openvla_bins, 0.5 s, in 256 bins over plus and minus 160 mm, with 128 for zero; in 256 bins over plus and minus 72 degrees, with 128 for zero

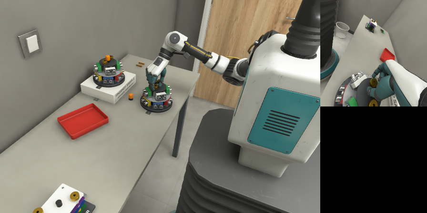R -17 -97 1104, -8 78 62, -67 42 -61, 17, tips 15 25 125, 15 69 125, 6 43 74, -10 41 66, -21 39 60. Base. Camera 737, 7 -78 -63

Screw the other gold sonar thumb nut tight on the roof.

127 128 128 128 132 131 16 128 132 127 128 121 128 128 128 128 128 128 128 128 128 128 128 128 128
